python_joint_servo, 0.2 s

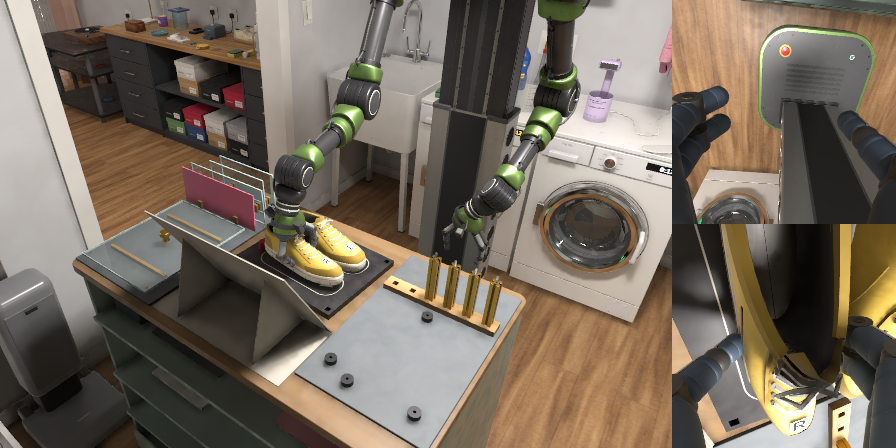R joints -7 22 62 -3 -63 -168, 590 -152 941, -31 4 -95, -95 6 32, 55, tips 0 -38 145, 12 33 146, -12 35 146. L joints -5 -34 95 45 -65 75, 186 141 827, 0 0 -100, 0 -100 0, 83, tips 0 51 145, 12 -49 147, -12 -50 146. Torso joints 839. Base. Camera 1414 562 1748, -67 -49 -55, -59 81 0
right.servo_j([-0.125, 0.391, 1.079, -0.058, -1.095, -2.928])
right.gripper.move(0.055)
right.move_thumb(0.000, -0.038, 0.145)
right.move_index(0.012, 0.033, 0.146)
right.move_middle(-0.012, 0.035, 0.146)
left.servo_j([-0.093, -0.588, 1.660, 0.778, -1.139, 1.301])
left.gripper.move(0.083)
left.move_thumb(0.000, 0.051, 0.145)
left.move_index(0.012, -0.049, 0.147)
left.move_middle(-0.012, -0.050, 0.146)
torso.move(0.839)
base.move(0.000, 0.000, 0.000)

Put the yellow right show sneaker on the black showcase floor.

right.servo_j([-0.121, 0.397, 1.049, -0.058, -1.071, -2.930])
right.gripper.move(0.040)
right.move_thumb(0.000, -0.026, 0.143)
right.move_index(0.012, 0.025, 0.145)
right.move_middle(-0.012, 0.024, 0.144)
left.gripper.move(0.084)
